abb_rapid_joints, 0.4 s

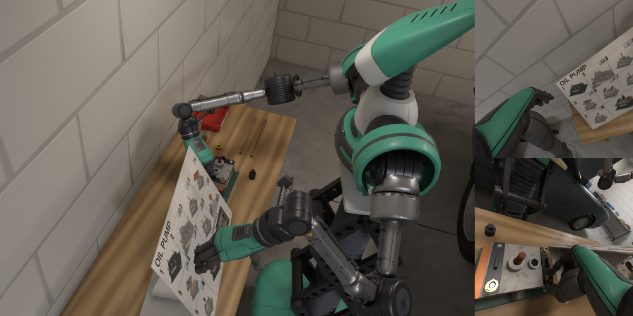R joints 62 11 -59 47 89 -97 -104, 489 -45 87, 0 0 -100, -72 70 0, 7, tips 16 31 125, 16 61 125, 6 43 69, -10 41 62, -21 40 56. L joints 2 57 41 118 66 -101 4, 373 466 342, 0 0 -100, -100 0 0, 96, tips 15 12 123, 21 -106 124, 4 -106 125, -13 -107 122, -28 -104 102. Torso joints 370. Base. Camera 390 1023 1132, 0 -74 -67, -99 -9 11
T_ROB_R: MoveAbsJ [62.3,10.5,-59.1,47.3,88.7,-97.3,-104.5], vmax, fine, tool0;
T_ROB_R: g_MoveTo 6.9;
T_ROB_R: Set_thumb [16.0,30.5,124.5];
T_ROB_R: Set_index [16.0,61.5,124.7];
T_ROB_R: Set_middle [6.3,43.5,69.2];
T_ROB_R: Set_ring [-10.4,40.6,61.9];
T_ROB_R: Set_little [-21.0,40.3,56.0];
T_ROB_L: MoveAbsJ [1.7,56.6,41.1,117.7,66.2,-101.2,3.9], vmax, fine, tool0;
T_ROB_L: g_MoveTo 96.0;
T_ROB_L: Set_thumb [15.0,12.0,123.1];
T_ROB_L: Set_index [21.1,-105.6,124.2];
T_ROB_L: Set_middle [4.0,-106.2,125.3];
T_ROB_L: Set_ring [-12.6,-106.9,121.5];
T_ROB_L: Set_little [-28.1,-104.4,102.2];
Set_torso [369.7];
Set_base [0.0,0.0,0.0];

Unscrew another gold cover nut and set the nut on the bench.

T_ROB_R: MoveAbsJ [53.5,21.1,-53.7,67.3,86.0,-82.7,-75.7], vmax, fine, tool0;
T_ROB_R: g_MoveTo 8.3;
T_ROB_R: Set_thumb [16.1,30.0,124.5];
T_ROB_R: Set_index [16.0,62.5,124.7];
T_ROB_R: Set_middle [6.3,43.5,71.2];
T_ROB_R: Set_ring [-10.4,40.6,62.8];
T_ROB_R: Set_little [-21.0,39.9,56.4];
T_ROB_L: MoveAbsJ [1.7,56.6,41.2,117.9,66.2,-101.3,4.0], vmax, fine, tool0;
